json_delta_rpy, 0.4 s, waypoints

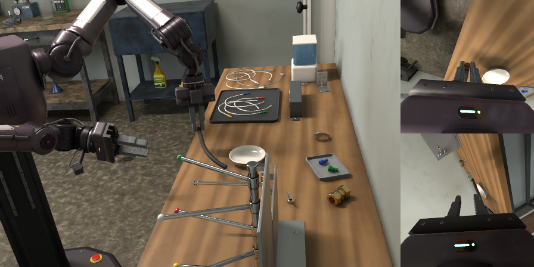R 404 288 120, 63 74 -23, -45 10 -89, 30. L 335 501 82, 18 -13 -97, 43 90 -4, 13. Camera 1297 -63 612, -77 45 -44, 55 83 -11

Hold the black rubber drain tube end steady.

{"right": {"position": {"x": -2.6, "y": 41.7, "z": 26.9}, "rotation": {"roll": -6.4, "pitch": -16.3, "yaw": 12.1}}, "left": {"position": {"x": 43.8, "y": -31.7, "z": 35.9}, "rotation": {"roll": -4.1, "pitch": 4.0, "yaw": -13.9}, "grip": 0.00}}
